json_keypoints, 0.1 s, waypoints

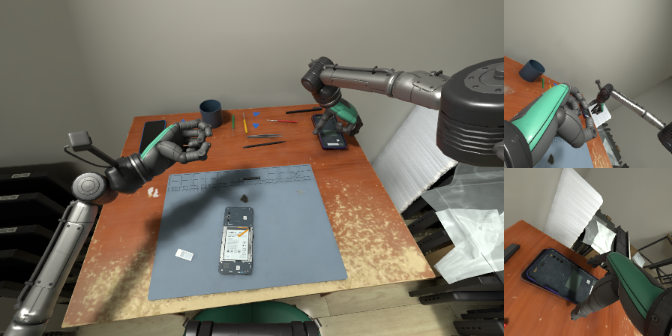R 644 -259 797, 0 0 -100, 2 -100 -1, 96, tips 15 -10 124, 24 104 125, 6 104 125, -9 40 67, -21 39 60. L 444 78 958, 0 -100 0, -100 0 -1, 8, tips 17 -30 107, 18 -63 108, 6 -44 74, -10 -40 66, -22 -39 59. Base. Head 0 44. Camera 148 0 1258, 60 0 -80, 0 -100 0
{"right": {"points": [644.7, -259.7, 917.0, 643.4, -201.1, 797.3, 645.3, -317.1, 796.8], "thumb": [14.9, -10.2, 123.6], "index": [23.9, 103.9, 125.0], "middle": [6.0, 104.1, 125.1], "ring": [-9.5, 40.0, 66.6], "little": [-21.0, 38.8, 59.7]}, "left": {"points": [444.3, 197.7, 958.0, 430.3, 77.7, 958.0, 458.3, 77.7, 958.1], "thumb": [17.4, -30.4, 106.7], "index": [17.7, -63.4, 107.7], "middle": [6.3, -43.6, 74.3], "ring": [-9.6, -40.4, 66.0], "little": [-21.5, -39.1, 59.4]}, "base": [0.0, 0.0, 0.000], "head": [0.003, 0.766]}

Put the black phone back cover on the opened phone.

{"right": {"points": [643.7, -260.0, 908.5, 642.8, -201.2, 788.8, 645.9, -317.2, 788.1], "thumb": [14.8, -10.1, 123.6], "index": [24.0, 103.8, 125.2], "middle": [6.1, 103.9, 125.1], "ring": [-10.3, 39.9, 66.4], "little": [-20.8, 38.8, 59.6]}, "left": {"points": [444.3, 197.3, 959.2, 430.3, 77.3, 957.8, 458.6, 77.3, 957.9], "thumb": [17.4, -30.3, 106.7], "index": [17.6, -64.0, 107.5], "middle": [6.2, -43.7, 74.5], "ring": [-9.6, -40.3, 65.4], "little": [-21.3, -39.5, 59.6]}, "base": [-0.4, 0.0, 0.000], "head": [0.004, 0.766]}
